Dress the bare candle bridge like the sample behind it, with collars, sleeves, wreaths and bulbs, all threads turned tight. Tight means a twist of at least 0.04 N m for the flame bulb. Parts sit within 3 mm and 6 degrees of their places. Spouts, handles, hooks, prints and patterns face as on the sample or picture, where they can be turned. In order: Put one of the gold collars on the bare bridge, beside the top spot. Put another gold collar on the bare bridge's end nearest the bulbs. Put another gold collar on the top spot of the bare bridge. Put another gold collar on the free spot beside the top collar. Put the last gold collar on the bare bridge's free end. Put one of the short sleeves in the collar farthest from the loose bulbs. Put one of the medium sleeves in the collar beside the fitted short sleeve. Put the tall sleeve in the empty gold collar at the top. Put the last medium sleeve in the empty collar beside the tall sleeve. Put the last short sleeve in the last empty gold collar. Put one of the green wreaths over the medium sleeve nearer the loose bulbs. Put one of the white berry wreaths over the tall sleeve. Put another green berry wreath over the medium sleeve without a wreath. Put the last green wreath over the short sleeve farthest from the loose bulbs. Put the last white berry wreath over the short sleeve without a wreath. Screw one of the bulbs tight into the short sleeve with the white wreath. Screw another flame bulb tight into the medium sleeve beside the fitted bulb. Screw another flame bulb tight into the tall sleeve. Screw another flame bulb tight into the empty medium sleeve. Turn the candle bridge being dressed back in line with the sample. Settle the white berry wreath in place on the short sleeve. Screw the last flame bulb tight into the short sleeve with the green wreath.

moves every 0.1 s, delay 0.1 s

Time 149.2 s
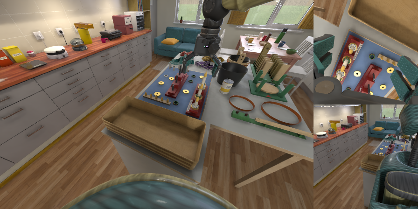C543 R549563370500600500404500528112e611473272 E516543

hold
B500500502
B500500507
B500500514
B500500521
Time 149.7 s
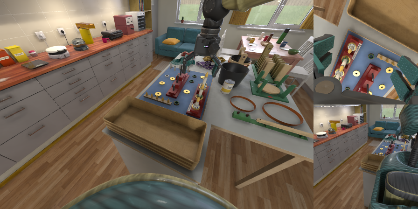C543 R549563370500600500404500528112e611473272 E516543

R498500501 B500500528
B500500535
B500500540
B500500546
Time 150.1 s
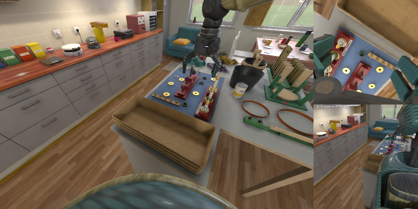C543 R549563370500600500404500528112e612473271 E516543

B500500552
R499500500 B500500559
B500500564
B500500567
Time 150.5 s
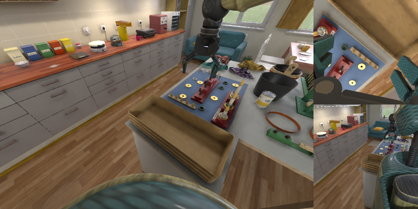C543 R549563370500600500404500528112e612473270 E516543

B500500572
R499500500 B500500576
B500500578
B500500581
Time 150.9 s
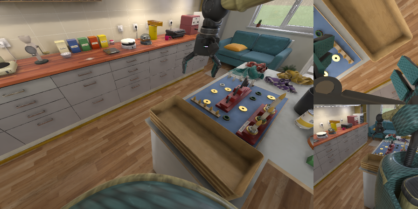C543 R549563370500600500404500528112e612473269 E516543

B500500584
R499499500 B500500585
B500500586
B500500585
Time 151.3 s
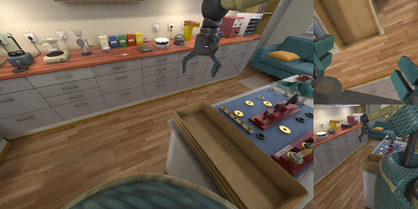C543 R549563370500600500404500528112e612473269 E516543

B500500586
B500500585
B500500583
B500500581
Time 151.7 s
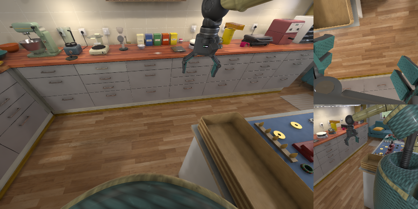C543 R549563370500600500404500528112e612473269 E516543

B500500577
R500500499 B500500575
B500500572
B500500567
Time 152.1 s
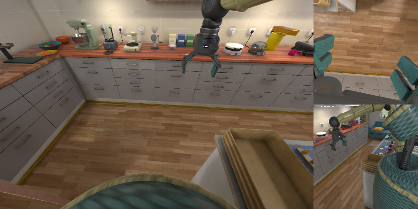C543 R549563370500600500404500528112e612473270 E516543

B500500563
B500500557
B500500551
R501499499 B500500546
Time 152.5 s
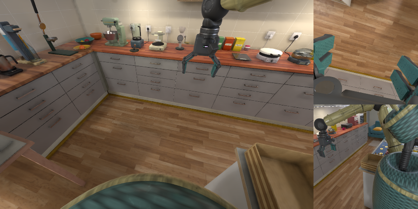C543 R549563370500600500404500528112e612473270 E516543

B500500539
B500500533
B500500527
B500500520
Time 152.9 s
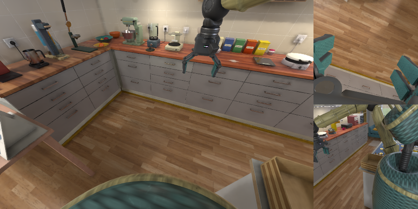C543 R549563370500600500404500528112e611473271 E516543

B500500513
R501500499
hold
hold
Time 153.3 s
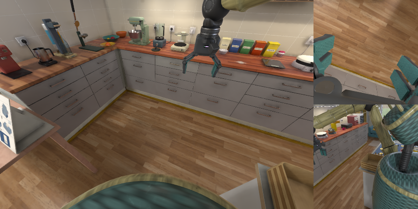C543 R549563370500600500404500528112e611473272 E516543

hold
hold
B501500500
B506500500
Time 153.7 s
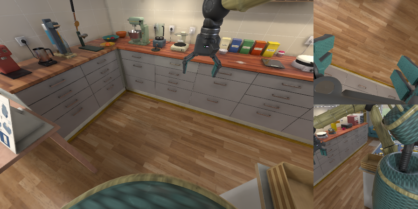C543 R549563370500600500404500528112e611473272 E516543

B513500500
B522500500
B530500500
B537500500
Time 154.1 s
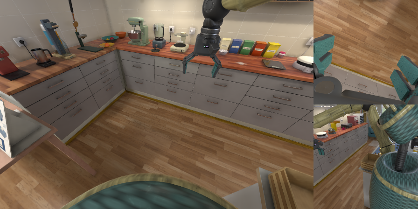C543 R549563370500600500404500528112e611473271 E516543

B544500500
B550500500
B556500500
B561500500
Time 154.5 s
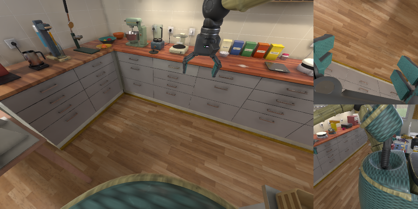C543 R549563370500600500404500528112e610473269 E516543

B565500500
B568500500
B571500500
B572500500
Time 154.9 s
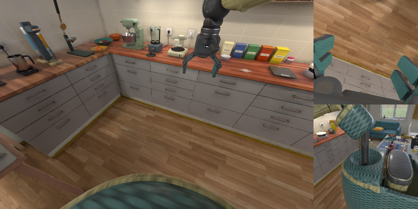C543 R549563370500600500404500528112e610473269 E516543

B572500501
B571500501
B569500500
B568500500
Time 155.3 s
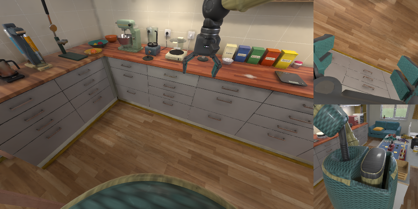C543 R549563370500600500404500528112e610473269 E516543

B563500500
B558500500
B554500500
B548500500
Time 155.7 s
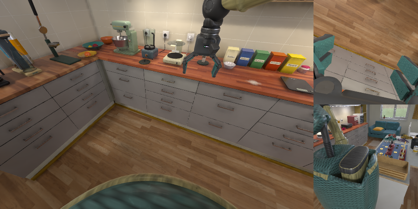C543 R549563370500600500404500528112e610473269 E516543

B541500500
B534500500
B527500500
B519500500
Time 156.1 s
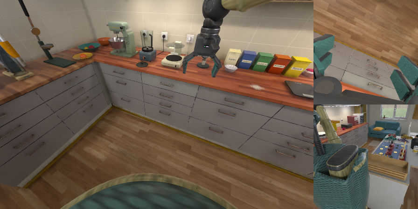C543 R549563370500600500404500528112e611473271 E516543

B510500500
B504500499
B504500495
B507500488
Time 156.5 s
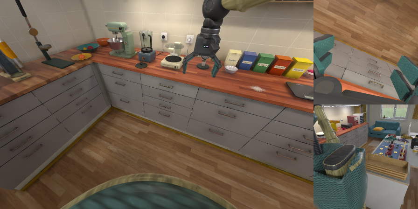C543 R549563370500600500404500528112e611473273 E516543

B512500480
B517500473
R501500500 B521499466
R501500500 B525499459
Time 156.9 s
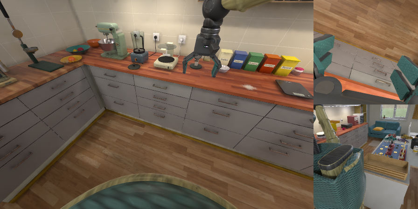C543 R549563370500600500404500528112e610473273 E516543

B529499454
B533499448
B536498442
B540498436
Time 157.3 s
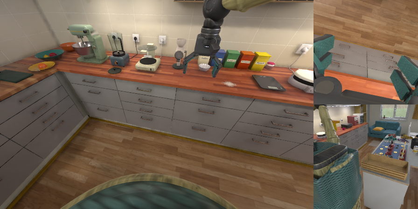C543 R550563370500600500404500528112e610473273 E516543

R502500499 B543497433
B546497429
B549497425
B550496423
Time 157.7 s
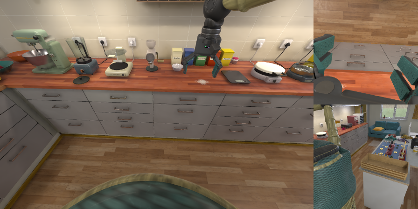C543 R550563369500600500404500528112e610473272 E516543

B551496419
B552496419
B554496417
B554496416
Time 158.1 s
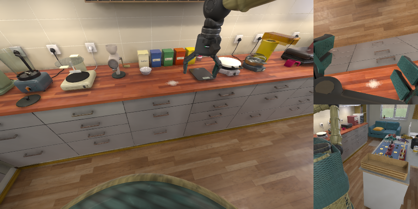C543 R550563369500600500404500528112e609473273 E516543

B554495415
R501499499 B554495416
B554496418
B552496421
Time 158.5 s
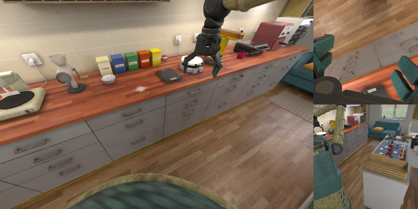C543 R550563369500600500404500528112e609473272 E516543

B551496420
B549496423
B547496427
R499500500 B544496432
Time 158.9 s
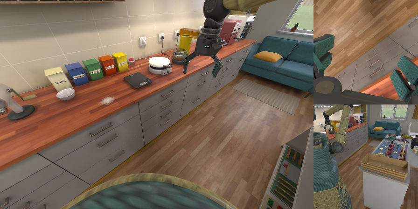C543 R550563369500600500404500528112e609473272 E516543

B541497438
B538497442
B535497446
R499499499 B532498452
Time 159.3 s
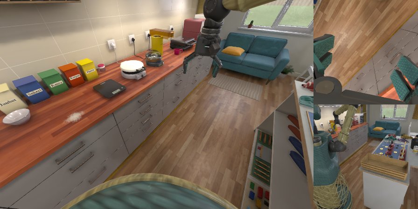C543 R550563369500600500404500528112e610473272 E516543

B527498460
B523498465
B519498471
R499499500 B515499479
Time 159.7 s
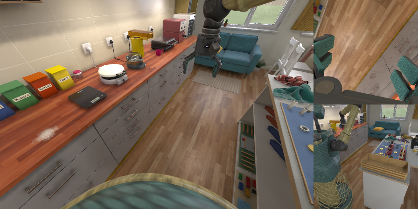C543 R550563370500600500404500528112e611473272 E516543

B511499485
R497500500 B506499491
B503499496
B504499498
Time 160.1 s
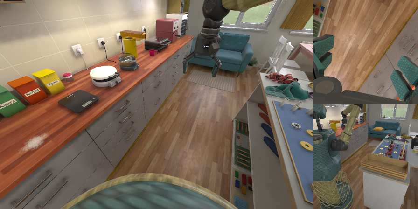C543 R549563370500600500404500528112e611473272 E516543

B509499498
B516499499
B523499502
B528499506
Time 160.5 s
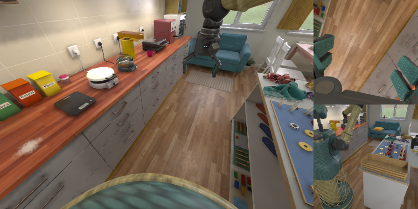C543 R549563370500600500404500528112e611473271 E516543

B534500508
B539500509
B545500508
B550500508
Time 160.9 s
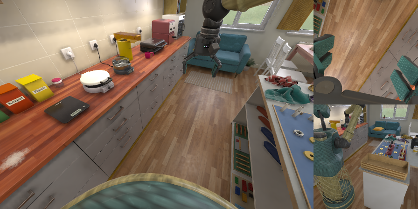C543 R549563370500600500404500528112e611473270 E516543

B555501509
B559501508
B562501506
B566502505
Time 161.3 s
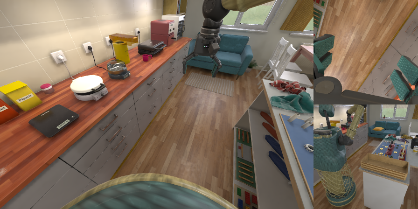C543 R549563370500600500404500528112e610473269 E516543

B568502505
B571502502
B573502501
B574501500
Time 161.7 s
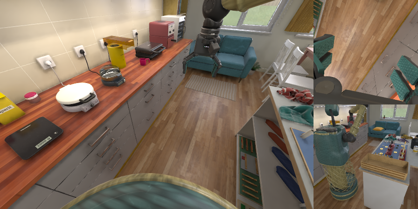C543 R549563370500600500404500528112e610473268 E516543

B574501498
B575501499
B574501499
B572501498
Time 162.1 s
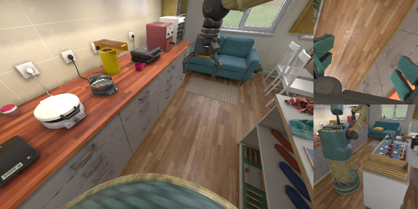C543 R549563370500600500404500528112e610473268 E516543

B571501497
B570501497
B568500497
B565500498
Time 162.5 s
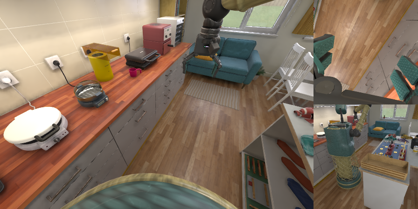C543 R549563370500600500404500528112e610473269 E516543

B561501499
B556501500
B552500498
B548500498
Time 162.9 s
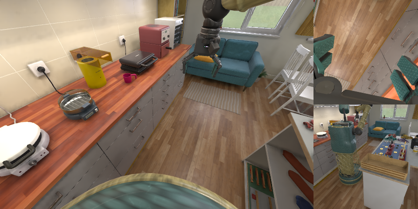C543 R549563370500600500404500528112e610473269 E516543

B544500499
B539500500
B533500500
B526500500
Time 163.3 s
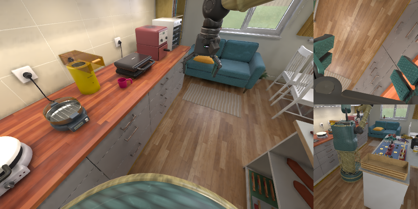C543 R549563370500600500404500528112e611473270 E516543

B520500500
B515500500
B509500500
B503500500
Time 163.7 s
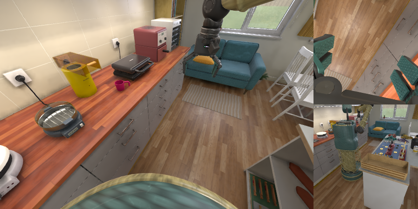C543 R549563370500600500404500528112e611473271 E516543

B501500496
B502500490
B504500482
B506500475
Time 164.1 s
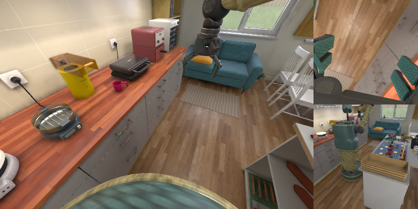C543 R549563370500600500404500528112e611473273 E516543

R501500500 B508500467
R501499499 B509500460
B510500454
B512500448
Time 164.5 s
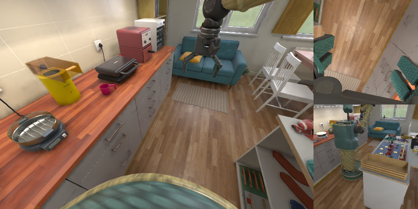C543 R550563370500600500404500528112e610473273 E516543

B514500442
B515499437
R501500500 B516499432
B517499429
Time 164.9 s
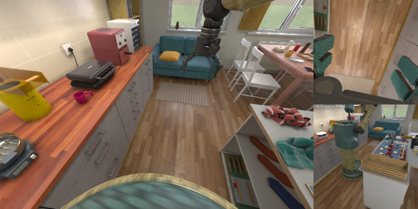C543 R550563370500600500404500528112e610473274 E516543

B518499425
B519499420
B519499419
B520499415
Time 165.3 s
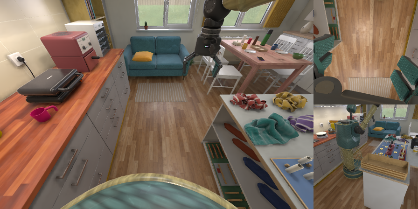C543 R550563370500600500404500528112e610473274 E516543

B521499414
B521498412
R500500500 B520498412
B520498413
